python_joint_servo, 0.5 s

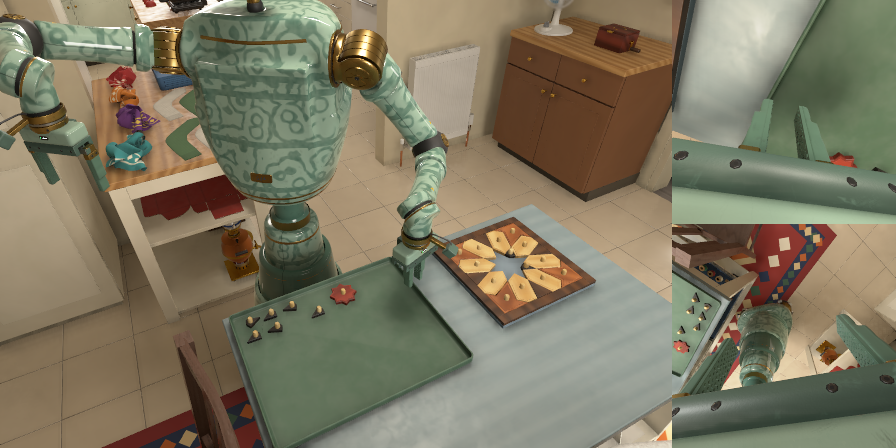R joints 117 50 -106 105 -109 108 -161, 424 -249 1201, 1 0 -100, 0 -100 0, 110. L joints -23 30 15 118 73 -119 -81, 223 411 867, 0 1 -100, 83 -55 -1, 26. Torso joints 437. Base. Camera 998 463 1670, -74 -23 -63, -26 96 -5
right.servo_j([2.045, 0.869, -1.854, 1.841, -1.901, 1.881, -2.815])
right.gripper.move(0.110)
left.servo_j([-0.400, 0.526, 0.260, 2.063, 1.276, -2.071, -1.416])
left.gripper.move(0.026)
torso.move(0.437)
base.move(0.000, 0.000, 0.000)

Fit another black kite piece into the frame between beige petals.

left.servo_j([-0.127, 0.427, -0.099, 2.052, 1.234, -2.269, -1.271])
